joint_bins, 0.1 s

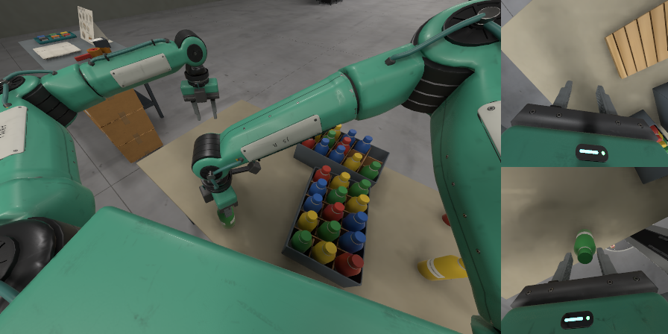R joints 112 -12 -106 110 -75 64 -22, 309 167 137, -1 0 -100, -68 -73 0, 48. L joints 94 58 -85 102 94 -98 72, 578 341 226, 0 0 -100, 47 -88 0, 48. Torso joints 585. Base. Head 18 51. Camera 127 27 589, 59 19 -78, 31 -95 0

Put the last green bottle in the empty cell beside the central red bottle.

128 128 128 128 128 128 128 112 128 128 128 128 128 128 128 110 128 128 128 128 128 128
